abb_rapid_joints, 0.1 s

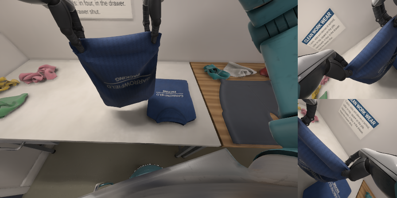R joints 111 32 -61 109 76 -109 67, 465 -118 1227, 0 0 -100, 100 7 0, 3, tips 15 38 124, 23 58 125, 1 54 126. L joints 110 26 -60 108 75 -111 69, 459 88 1226, -1 0 -100, -100 10 1, 3, tips 16 -44 123, 18 -61 124, 5 -61 124. Torso joints 303. Base. Head -15 52. Camera 143 -20 1351, 59 -16 -79, -26 -97 0
T_ROB_R: MoveAbsJ [110.7,31.6,-60.8,109.5,76.4,-108.8,67.0], vmax, fine, tool0;
T_ROB_R: g_MoveTo 2.8;
T_ROB_R: Set_thumb [15.3,37.9,124.1];
T_ROB_R: Set_index [23.1,57.6,125.1];
T_ROB_R: Set_middle [0.6,54.0,125.8];
T_ROB_L: MoveAbsJ [109.8,26.2,-59.8,108.3,75.0,-110.6,68.7], vmax, fine, tool0;
T_ROB_L: g_MoveTo 2.7;
T_ROB_L: Set_thumb [15.7,-43.5,123.0];
T_ROB_L: Set_index [18.2,-61.1,124.4];
T_ROB_L: Set_middle [4.8,-61.3,124.0];
Set_torso [303.3];
Set_base [0.0,0.0,0.0];
Set_head [-15.0,52.0];

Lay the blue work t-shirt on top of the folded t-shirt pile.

T_ROB_R: MoveAbsJ [110.8,31.5,-60.8,109.5,76.5,-109.0,67.2], vmax, fine, tool0;
T_ROB_R: g_MoveTo 0.3;
T_ROB_R: Set_thumb [20.3,74.2,105.0];
T_ROB_R: Set_index [19.7,36.2,114.6];
T_ROB_R: Set_middle [4.9,40.3,118.7];
T_ROB_L: MoveAbsJ [109.9,26.4,-59.7,108.6,75.1,-110.7,68.8], vmax, fine, tool0;
T_ROB_L: g_MoveTo 0.3;
T_ROB_L: Set_thumb [20.2,-74.5,105.0];
T_ROB_L: Set_index [19.7,-39.6,115.3];
T_ROB_L: Set_middle [5.0,-52.3,120.1];
Set_base [-5.0,-18.0,-6.3];
